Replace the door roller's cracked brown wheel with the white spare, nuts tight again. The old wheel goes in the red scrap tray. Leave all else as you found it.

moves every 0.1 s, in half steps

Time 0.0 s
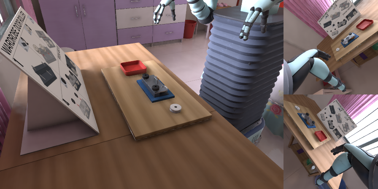C534 R526559485500600500415500447081t513490603i518589604m503590605e586565533 L579547393500600500585500553081t513510603i518411604m503410605e648556415

R501498502 L501496502
Re492500506
Re483502517
hold
hold
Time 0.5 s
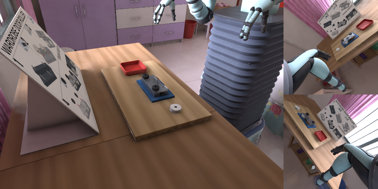C534 R526560485500600500415500447081t513490603i518589604m503590605e584565535 L579547393500600500585499553081t513510603i518411604m503410605e648556415

hold
hold
B504500500
B515500501
B527500502
B538500502
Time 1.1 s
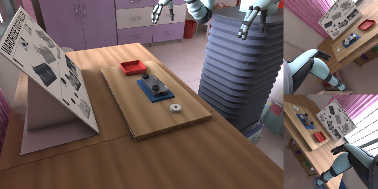C534 R522559482499600500415499447081t513490603i518589604m503590605e578565532 L576546391500600500584500553081t513510603i518411604m503410605e643556411

B548500503
B555500503
B559500503
B559500503
B556500504
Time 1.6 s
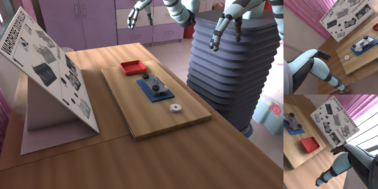C534 R495560464500600500416500446081t513490603i518589604m503590605e553565515 L550547373501600501584499554081t513510603i518411604m503410605e619556395

B550501503
B542501502
L507494505 B532500502
B519500501
hold
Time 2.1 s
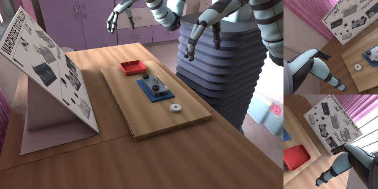C534 R478560451500600501417501445081t513490603i518589604m503590605e536565503 L534548361501600501583499555081t513510603i518411604m503410605e603556384

hold
hold
R498498501
hold
hold
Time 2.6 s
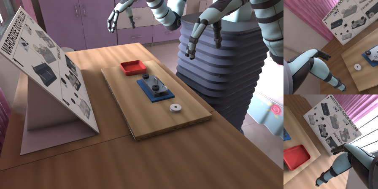C534 R479559452500600500416500445081t513490603i518589604m503590605e536565503 L535547361500600500583499555081t513510603i518411604m503410605e603556384

hold
hold
hold
hold
hold
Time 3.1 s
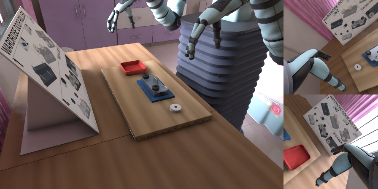C534 R479559452500600500416500445081t513490603i518589604m503590605e536565503 L535547362500600500583500555081t513510603i518411604m503410605e603556384

hold
Ri501500500m501500500
Ri502500500
Rm502500500
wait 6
Li501500500m501500500
Li502500500
Lm502500500
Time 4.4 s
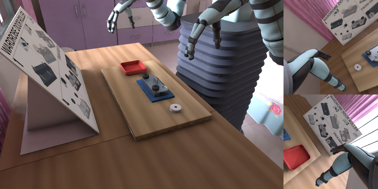C534 R479559452500600500416500445081t513490603i520589604m506590605e536565503 L535547361500600500583500555081t513510603i519411604m504410605e603556384

hold
hold
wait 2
Re489500509
Re458500537
Re427496562
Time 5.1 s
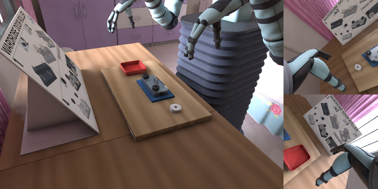C534 R479559452500600500416500445081t513490603i520589604m506590605e532565507 L535547361500600500583500555081t513510603i520411604m506410605e603556384

Re413486571
Re407474573
R501496502e403458571
Re401444568
Re401430563
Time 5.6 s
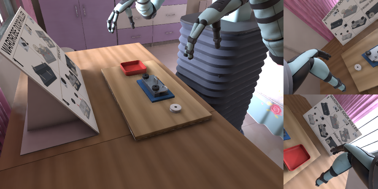C534 R479559452499600501416500445081t513490603i520589604m506590605e507556526 L535547362500600500583500555081t513510603i520411604m506410605e603556384

Re405418554
Re410406545
Re420398535
Re429392524
R503496500t500502501i500495501m500498500e441396510 L503498500500502500500t500498501i500505501m500502500
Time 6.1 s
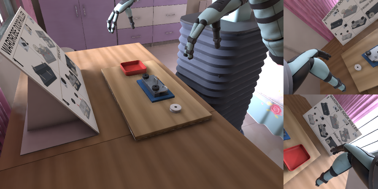C534 R479560452499600500416500445081t513490603i520589604m506590605e484531537 L535547362500600500584500555081t513510603i520411604m506411605e603556384

R508502488499508498500t500507501i500490501m500492500e465442482 L505506496500516500500t500493501i500510501m500508500
R516508472499520498500t500512501i500486501m500488500 L508518488500532500500t500488501i500514501m500512500
R528516449499528498500t500512501i500488500m500488500 L514534476500544500500t500488501i500512500m500512500
R537522428500532500500i500489500m500488500 L517548468500554500500i500511500m500512500
R541526417500536500500t500505499i500489500m500488500 L519556464500560503500t500495499i500511500m500512500e528504506
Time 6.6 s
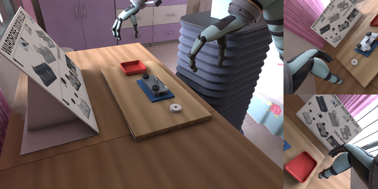C534 R485565439500600500406500466055t513504606i520570606m506573605e482529520 L537557356501600500598499519055t513496606i520430606m506427605e610557383

R546530414500540500500t500503498i500491500m500488500 L521556462500562503500t500497498i500510500m500512500e515500503
R546530414498542501500t500507499i500495500m500495500 L517550468498562501500t500493499i500505500m500505500e505492491
R546530414498542501500t500510500i500497500m500495500 L515540475497560500500t500490500i500503500m500505500e496488480
R544530418498540501500t500503500i500496499m500497499 L509526482498552501500t500497500i500503499
R540530423498536501500t501519497i499489498m500488497 L507516489500540500500t501481497i499511498m499512497
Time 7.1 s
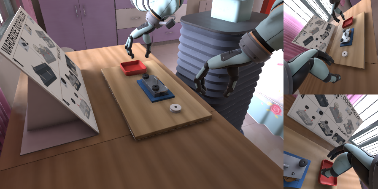C534 R497574415500600501400500505037t513512605i520561605m505562605e497536488 L541569348499600501594501466037t513488605i520439605m505437605e612555381

R535528438498532501500t500503500i501500500m500499500 L505506496499524498500t500497500i501500500m500501500
R527524454498528501500t500508499i500499500m500497500 Lt500492499i500502500m500503499
R515520475497520500500t499496501i501506501m500505502 Lt499504501i501494501m500495501
R506518492497510500500m500503501 Lm500497501
R503510500i500503500 Li500497500
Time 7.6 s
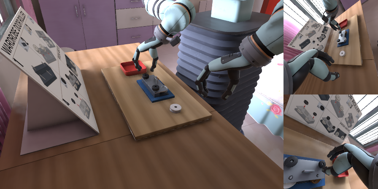C534 R501581405500600500403500524032t513518605i520562605m506562605e510534473 L541569348500600500591500459032t513482605i520438605m505438605e612554379

R501502502 Li500499500
L501498502
hold
R503498503500502500500
hold
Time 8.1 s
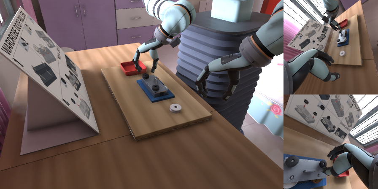C534 R502581405500600500403500524033t512517605i520562605m506562605e510534473 L541569347500600500591500460033t512483605i520438605m505438605e612554379

R500496503
hold
hold
R501494504 L500494503
R502492506 L501492504
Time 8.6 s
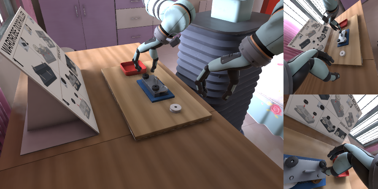C534 R501581405500600500403500524033t512517605i520562605m506562605e510534473 L541569347500600500591500460033t512483605i520438605m505438605e612554379

hold
L501496504
hold
hold
R500506503t500502500i500501500m500499500
R500516503500498500500t500501500i500498500
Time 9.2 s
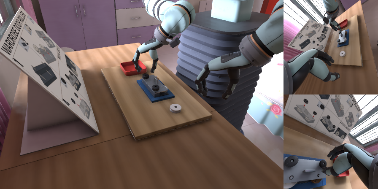C534 R501582405500600500403500524032t512517605i520563605m506562605e510535473 L541569348500600500591500460033t512483605i520438605m505438605e612553379

R500518503
R501516502m500499500e497494497
R501512502e496490495
R500508503e497490497
R500504503e499494498
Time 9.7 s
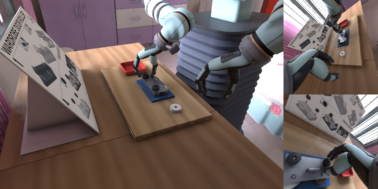C534 R501587405500600500403500523030t513518605i520560605m506561605e510534473 L541569348500600500591500460033t512483605i520438605m505438605e612553379

Re499498498
hold
hold
hold
R503496503497500500500t500505500i500496500m500495500
hold
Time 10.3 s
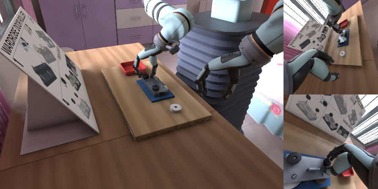C534 R501587405500600499403500523026t513520605i520558605m506558606e510534473 L541569348500600500591500460033t512483605i520438605m505438605e612554378

R501496504500498500500t500505500i500496500m500494500
Rt500505500i500496500m500494500
Rt500505500i500496500m500494500
R501496502500498500500t500500499i500498500m500494500
Rt500505499m500498499
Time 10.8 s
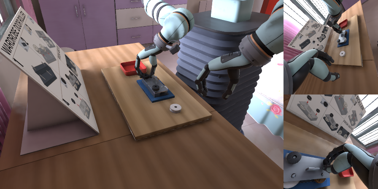C534 R501587405500600500402500522018t513523605i520555605m506552606e509534473 L541569348500600500591500460033t512483605i520438605m505438605e612554379

R500498503500496500500t501514496i499495499m499494497
R501498502500490500500t502522493i499491497m499491495
R503496503500484500500t502517495i499493498m500493497
R501496504499476498500t502517494i499491497m500492496
R500496503499472498500t502518494m500491496
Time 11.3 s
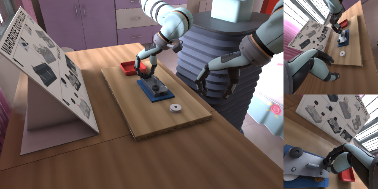C534 R501587405500600500400500507015t513526604i520555605m505551605e506534476 L541569348500600500591500460033t512483605i520438605m505438605e612554379

R500496503500480500500i499490497
Rt501519493i498489497
R501496502t501520493m499491496
hold
Rt502521492
Ri499489496m500490496
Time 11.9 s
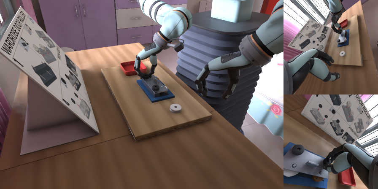C534 R501587405500600500400500501015t513526604i520554605m505551605e504533477 L541569348500600500591500460033t512483605i520438605m505438605e612554378

R500496503500490500500t502520493m500491496
R500496503500472500500t502519493
R500496503500446500500i498490497e457480530
R500496500499418498500t502518494i498491497m499492496
R498496501499400498500
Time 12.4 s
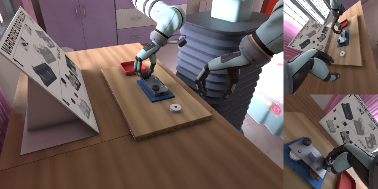C534 R501587405500600500412500453015t512526604i520554605m505551605e496530483 L541569348500600500591500460033t512483605i520438605m505438605e612553379

R500496503499394498500t502517494e436454552
R501496502499394498500m500493497
R501496502500394497500
R501496502500402497500e469440512
R504496502499416498500
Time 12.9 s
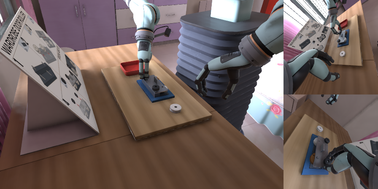C534 R501587405500600501488501401015t512526604i520555605m505552605e483516493 L541569348500600500591500460033t512483605i520438605m505438605e612553379

R505498503499424498500t501515495m500492497e490430472
R501496502499430498500e499448467
R500496500500436500500e506512492
R501496502500438500500
R503496503499444498500
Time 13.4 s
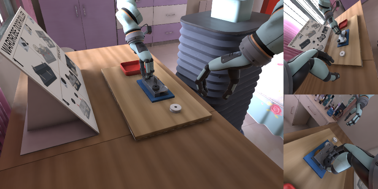C534 R501587405500600501549501413015t512526604i520554605m505551605e482512490 L541569348500600500591500460033t512483605i520438605m505438605e612554379

R503496503499470498500
R503496503500492500500
hold
hold
hold
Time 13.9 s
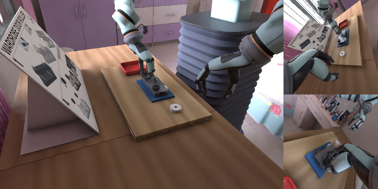C534 R501587405500600501556500417015t512526604i520554605m505551605e484515490 L541569348500600500591500460033t512483605i520438605m505438605e612553379

R501498504
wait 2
Rt503516495
Rt502511497i499494498m500495498
Rt500502500i500499500m500499500
R503496503500498500500t500499500i500501500m500501500
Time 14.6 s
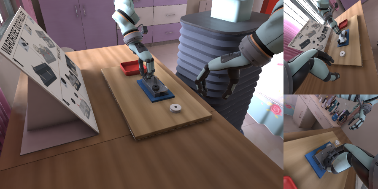C534 R501587405500600501556500417016t512525605i520555605m505552606e484515490 L541569348500600500591500460033t512483605i520438605m505438605e612553379

Rt500499500i500501500m500501500
R501496504500500500500t500499500i500502500m500502500
Rt500498500i500503500m500503500
Rt500494499i500506500m500508499
Rt501495500m500508499
Ri500502500m500505500
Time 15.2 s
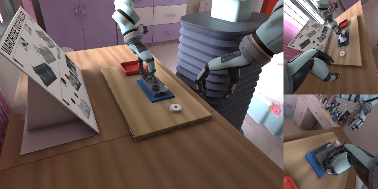C534 R501587405500600501556501417029t512519604i520561605m505560605e484515490 L541569348500600500591500460033t512483605i520438605m505438605e612553379

hold
R504498502498502501500
R505496503497510500500
R503496503498530501500
R501494502501550502500e489456496
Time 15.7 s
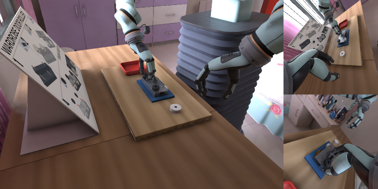C534 R501587405500600500547500412031t512518605i520560605m505561605e483512490 L541569348500600500591500460033t512483605i520438605m505438605e612553379

R501496504500562500500e492460494
R504496505499564498500
R504496502499566498500
R501498502500582500500
R498498501498604501500
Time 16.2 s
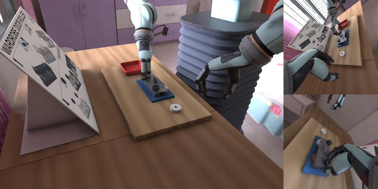C534 R502587405501600501484501401031t513518605i520561605m505561605e482514492 L541569348500600500591500460033t512483605i520438605m505438605e612553379

R498496501500616503500
R500496500500618503500
R501496502500618503500e566550441
R501498502500616503500
R503498503503604503500
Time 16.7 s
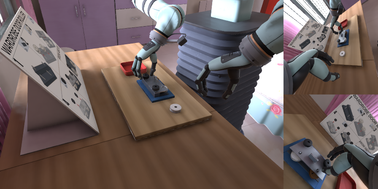C534 R501586404501600499405501470031t513518605i520561605m505561605e497529481 L541569348500600500591500460033t512483605i520438605m505438605e612553379

R504500505503588503500e571518442
R502500506501566502500
R502500506501542502500e533496468
R504500505503522500500
hold
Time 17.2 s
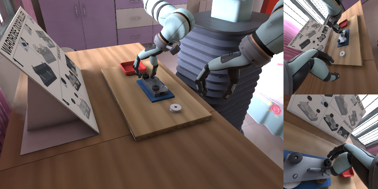C534 R502587405500600500403500523031t513518605i520561605m505561605e509531471 L541569348500600500591500460033t512483605i520438605m505438605e612553379

R501496504500502500500
hold
Rt500503500i500499500m501499500
Rt500507500i500495500m501495500
R500496503m500495500
R500496503500498500500t500506500i500495500m500494500
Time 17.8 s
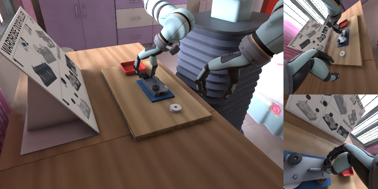C534 R502587405500600500403500524022t513523605i520557605m506558605e509531471 L541569348500600500591500460033t512483605i520438605m505438605e612553379

Rt500502500i500495500m500494500
Rt500499500i500495500m500494500
Rt500505499i500499500m500498499
R501498504500498500500t501513497i499497499m500497498
R503498503500494500500t502519494i499494498m499495497
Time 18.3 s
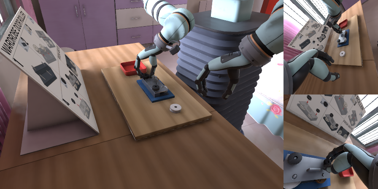C534 R502587405500600500402500522017t513525605i520555606m506554605e509531472 L541569348500600500591500460033t512483605i520438605m505438605e612553379

R500496503500482500500m499493497
R500496503500464500500t502518494i499491497m499492497
R500496503499434498500t501517495m500492497e448486537
R500496503499406498500
R500496503499390498500
